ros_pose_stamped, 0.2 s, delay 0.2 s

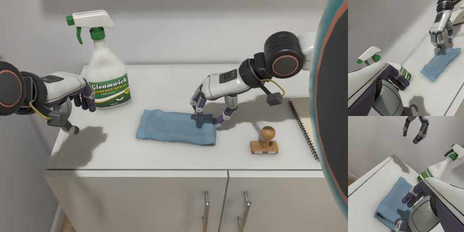R 483 -262 56, 12 10 -99, 77 62 15, 35, tips 15 23 122, 21 72 123, 4 73 123, -13 73 120, -28 75 108. L 601 -6 157, 6 -13 -99, -43 89 -14, 42, tips 15 -19 122, 21 -76 123, 4 -77 123, -12 -77 119, -27 -79 107. Camera 161 149 589, 52 -47 -71, -69 -72 -3
right_pose: {position: {x: 0.4829, y: -0.2623, z: 0.0559}, orientation: {x: 0.428, y: 0.900, z: 0.069, w: 0.034}}
right_gripper: {position: 0.0349}
right_thumb: {thumb_x: 0.0151, thumb_y: 0.0229, thumb_z: 0.1221}
right_index: {index_x: 0.0210, index_y: 0.0725, index_z: 0.1230}
right_middle: {middle_x: 0.0040, middle_y: 0.0730, middle_z: 0.1231}
right_ring: {ring_x: -0.0128, ring_y: 0.0731, ring_z: 0.1198}
right_little: {little_x: -0.0278, little_y: 0.0746, little_z: 0.1077}
left_pose: {position: {x: 0.6006, y: -0.0065, z: 0.1573}, orientation: {x: -0.224, y: 0.972, z: -0.069, w: 0.017}}
left_gripper: {position: 0.0422}
left_thumb: {thumb_x: 0.0148, thumb_y: -0.0191, thumb_z: 0.1217}
left_index: {index_x: 0.0212, index_y: -0.0761, index_z: 0.1228}
left_middle: {middle_x: 0.0040, middle_y: -0.0766, middle_z: 0.1226}
left_ring: {ring_x: -0.0123, ring_y: -0.0772, ring_z: 0.1194}
left_little: {little_x: -0.0273, little_y: -0.0787, little_z: 0.1070}

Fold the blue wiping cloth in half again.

right_pose: {position: {x: 0.4819, y: -0.2627, z: 0.0216}, orientation: {x: 0.428, y: 0.900, z: 0.070, w: 0.034}}
right_gripper: {position: 0.0369}
right_thumb: {thumb_x: 0.0152, thumb_y: 0.0215, thumb_z: 0.1221}
right_index: {index_x: 0.0210, index_y: 0.0731, index_z: 0.1230}
right_middle: {middle_x: 0.0040, middle_y: 0.0735, middle_z: 0.1231}
right_ring: {ring_x: -0.0127, ring_y: 0.0743, ring_z: 0.1198}
right_little: {little_x: -0.0277, little_y: 0.0759, little_z: 0.1077}
left_pose: {position: {x: 0.6008, y: -0.0065, z: 0.1571}, orientation: {x: -0.224, y: 0.972, z: -0.069, w: 0.016}}
left_gripper: {position: 0.0426}
left_thumb: {thumb_x: 0.0147, thumb_y: -0.0191, thumb_z: 0.1216}
left_index: {index_x: 0.0212, index_y: -0.0759, index_z: 0.1227}
left_middle: {middle_x: 0.0040, middle_y: -0.0758, middle_z: 0.1226}
left_ring: {ring_x: -0.0122, ring_y: -0.0775, ring_z: 0.1194}
left_little: {little_x: -0.0272, little_y: -0.0791, little_z: 0.1071}
